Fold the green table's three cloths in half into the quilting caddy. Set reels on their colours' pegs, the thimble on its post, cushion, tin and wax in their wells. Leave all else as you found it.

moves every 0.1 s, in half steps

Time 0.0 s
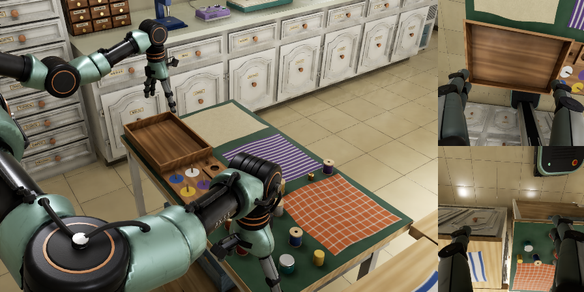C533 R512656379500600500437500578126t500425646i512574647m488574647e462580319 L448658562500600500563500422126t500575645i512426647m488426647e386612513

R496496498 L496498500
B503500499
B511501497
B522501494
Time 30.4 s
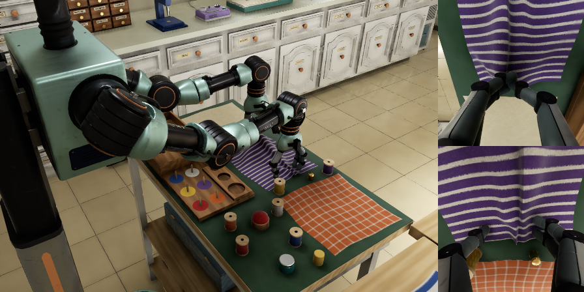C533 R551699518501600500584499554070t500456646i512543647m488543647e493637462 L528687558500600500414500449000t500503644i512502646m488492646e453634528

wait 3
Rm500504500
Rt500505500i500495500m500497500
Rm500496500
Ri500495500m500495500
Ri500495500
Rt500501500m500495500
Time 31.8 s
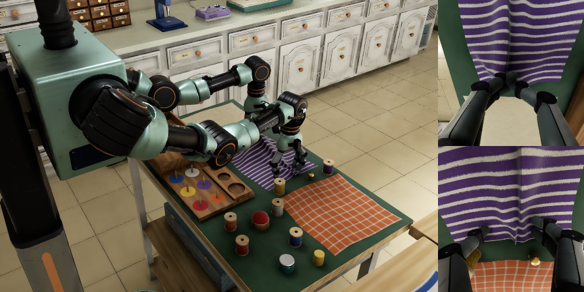C533 R551699518501600501584499554068t500455646i512540647m488541646e493637462 L528687558500600500414500449000t500503644i512502646m488492646e453634528

Rt500514499i500490499m500490499
Rt500524496i500482497m500482497 L498498500
Rt500528494i500478496m500479496
Rt500527493i500479495m500481496
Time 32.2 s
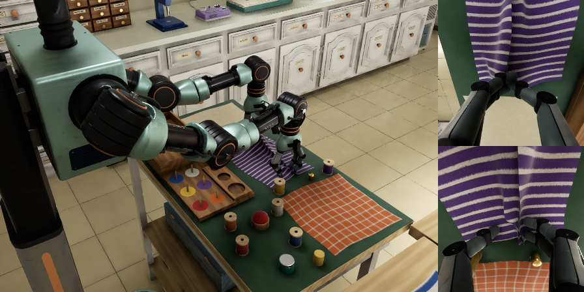C533 R551700518501600500584499554029t500478642i512525644m488524644e493637462 L528687558500600500414500449000t500503644i512502646m488492646e453634528

Rt500520494i500481496m500483497
Rt500513497i500483497m500486498
Rt500489506i500507504m500507504
R498496498t500491508i500505505m500504505
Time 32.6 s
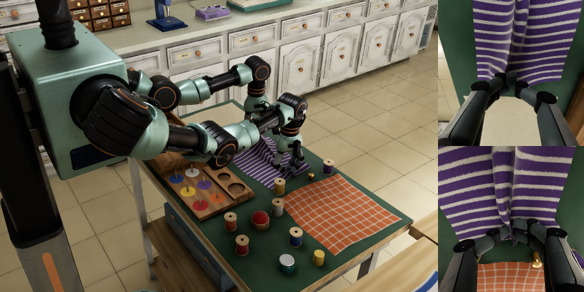C533 R550700518500600500584500554010t500486642i512513643m488514643e493637462 L528687558500600500414500449000t500503644i512502646m488492646e453634528

Rt500494506i500503504m500503504
Ri500500502
Rt500503501i500498501m500498501
Rt500504501i500497501m500497501
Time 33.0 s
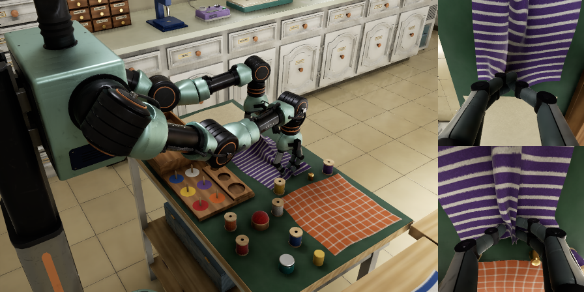C533 R551699518500600500584500554014t500484646i512515646m488514646e493636462 L528687558500600500414500449000t500503644i512502646m488492646e453634528

Ri500496500
Rt500506500i500495500m500495500
Rt500507499i500495500m500494500
Rt500508499i500495500m500494500
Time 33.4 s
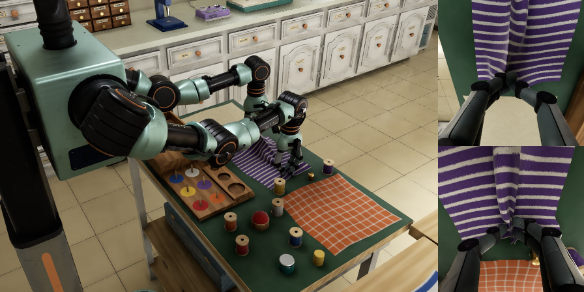C533 R550699518500600500584500554007t500485647i512510647m488510647e493636462 L527687558500600500414500449000t500503644i512502646m488492646e453634528

Ri500495500m500494500
Rt500508499i500495500m500494500
Rt500509498i500495500m500493499
R502508500502500498500t500509498i500494500m500493499
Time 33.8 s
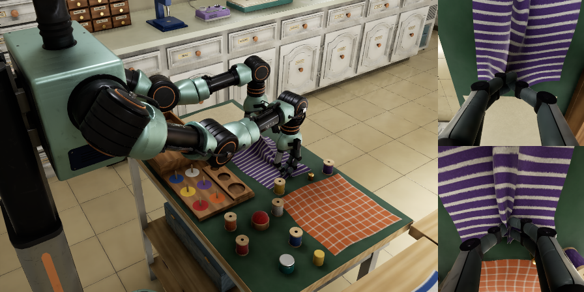C533 R550699518500600500584500554001t500487647i512505647m488505647e494636462 L527687558500600500414500449000t500503644i512502646m488492646e453634529

Rt500510498
Ri500495499
Rt500510495i500494497m500494497
Rt500520490i500487493m500487493
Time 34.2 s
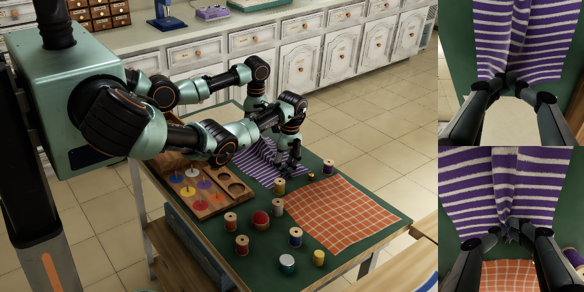C533 R550699518500600500584500555000t500487647i512503647m488503647e493636462 L527687558500600500414500449000t500503644i512502646m488492646e453634529

Rt500528484i500480489m500480489
Rt500530484i500479489m500479489
Rm500480489
hold
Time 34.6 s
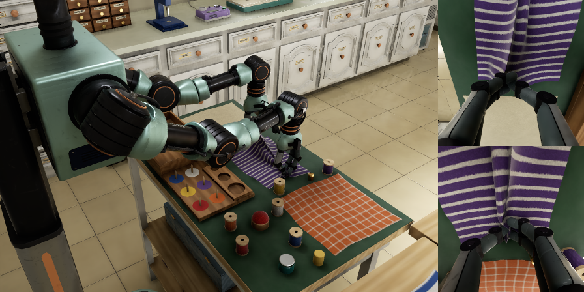C533 R550699518500600500584500554000t500489646i512502647m488502647e493636462 L528687558500600500414500449000t500503644i512502646m488493646e453634529

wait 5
R500506498
R500504498
R500502498
hold
hold
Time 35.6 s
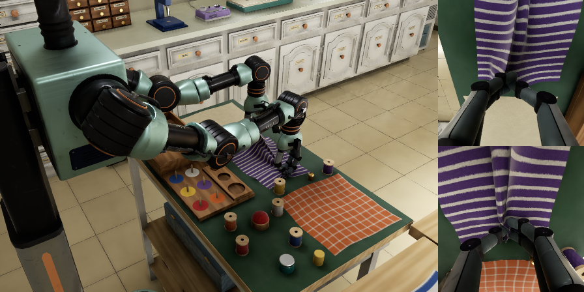C533 R551699518500600500584500554000t500489646i512501647m488502647e493636462 L528687558500600500414500449000t500503644i512502646m488493646e453634528

hold
hold
R498496498 L498494498
R498490498 L498490498
R500486498 L498486500
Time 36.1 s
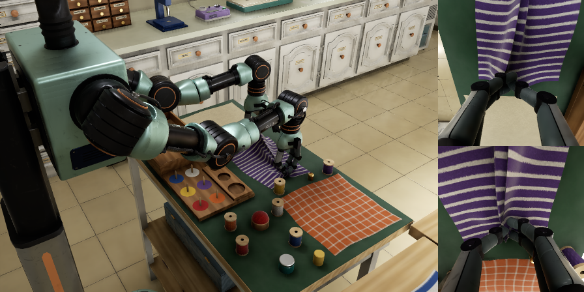C533 R551698518500600500584499554000t500489646i512501647m488502647e493637462 L528686558500600500414500449000t500503644i512502646m488493646e453634528

R500482498 L496484500
R498480498 L496484498
R498478496 L498484498
R498478496 L498482498
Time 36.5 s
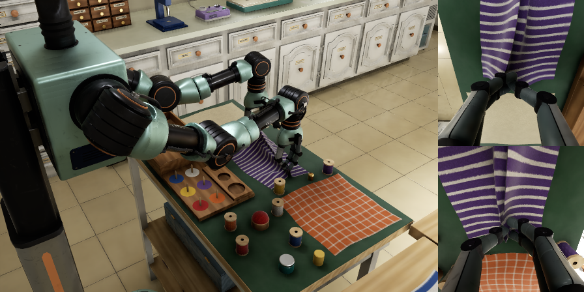C533 R551694518501600501584499554000t500489646i512501647m488502647e492637462 L528683558500600500414500449000t500503644i512502646m488493646e454634528

R498478498 L498482498
R498476498 L496482498
R498474498 L496480498
R498472498500502500500 L498480498
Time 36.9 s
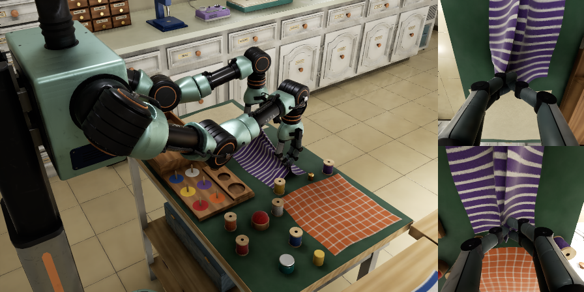C533 R551689518501600501584499554000t500489646i512501647m488502647e492637463 L528680558500600500414500449000t500503644i512502646m488493646e454633528

R498472498 L498478498
R498472498 L498478498
R500472500 L496480498
R500472500 L498478498
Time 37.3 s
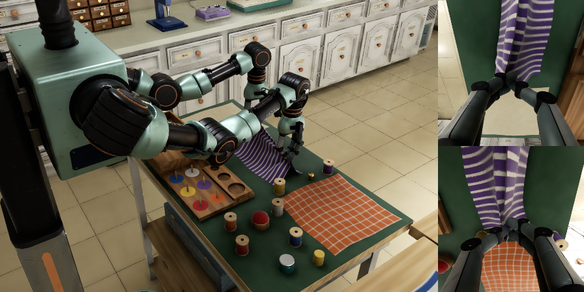C533 R551683518501600500584499554000t500489646i512501647m488502647e492635463 L527675558500600500414500449000t500503644i512502646m488493646e455632528

R498472498 L498478498
R498472498 L498478498
R498472498 L496478498
R498472498 L498476498
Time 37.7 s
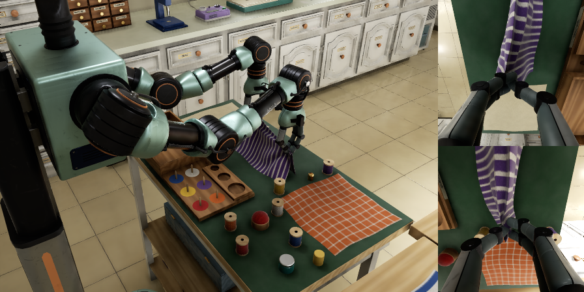C533 R551677518500600501584499554000t500489646i512501647m488502647e493634464 L527671558500600500414500449000t500503644i512502646m488493646e455631528

R498472498 L498478498
R498472498 L498478498
R498474498 L496480498
R500474498 L496480496
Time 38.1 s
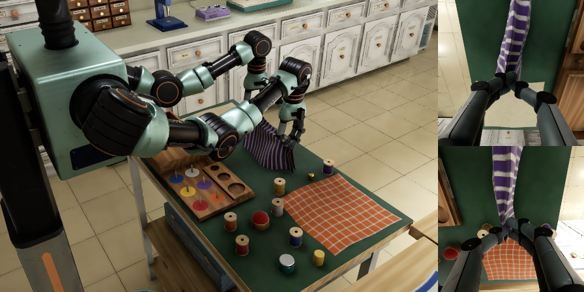C533 R551672518501600501584499554000t500489646i512501647m488502647e493633465 L527667558500600500414500449000t500503644i512502646m488493646e456630528

R498474498 L498480498
R498476498 L498480498
R498476498 L498482498
R498478498498502500500 L498482498
